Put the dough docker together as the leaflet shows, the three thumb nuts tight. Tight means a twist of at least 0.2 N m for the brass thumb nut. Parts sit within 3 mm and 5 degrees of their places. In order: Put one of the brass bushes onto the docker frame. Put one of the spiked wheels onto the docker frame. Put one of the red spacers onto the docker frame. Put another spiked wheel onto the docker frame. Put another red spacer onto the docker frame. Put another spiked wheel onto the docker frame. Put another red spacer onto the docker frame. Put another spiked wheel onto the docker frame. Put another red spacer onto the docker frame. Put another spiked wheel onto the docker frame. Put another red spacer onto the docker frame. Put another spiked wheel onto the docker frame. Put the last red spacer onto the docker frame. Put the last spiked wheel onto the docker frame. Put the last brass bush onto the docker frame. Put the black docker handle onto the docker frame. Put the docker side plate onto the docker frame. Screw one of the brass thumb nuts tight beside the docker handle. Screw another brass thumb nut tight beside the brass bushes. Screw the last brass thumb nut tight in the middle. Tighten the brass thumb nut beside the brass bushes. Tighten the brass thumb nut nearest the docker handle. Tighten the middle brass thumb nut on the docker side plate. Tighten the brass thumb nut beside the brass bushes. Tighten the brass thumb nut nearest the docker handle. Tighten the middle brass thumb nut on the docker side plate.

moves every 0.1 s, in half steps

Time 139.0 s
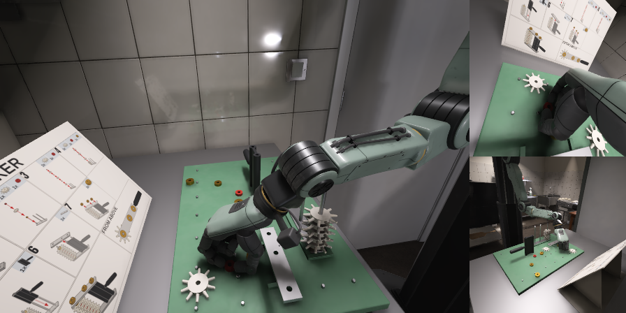C527 R495599326497599490406500533006t523537629i524574631m508552589r487549580e606536358

Rt500499499i500499499
Rt500501498i500498498m500500497r500500497
Rm500500496r500500496
Rt500503499i500497499
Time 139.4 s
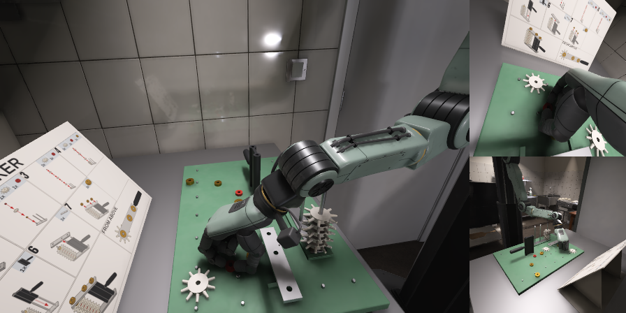C527 R495598326497599490406500533006t522537627i524572630m508552587r487549577e606536358

Rm500500496r500500497
Rm500500496r500500497
Rt500503500m500500496r500500497
Rm500500496r500501497
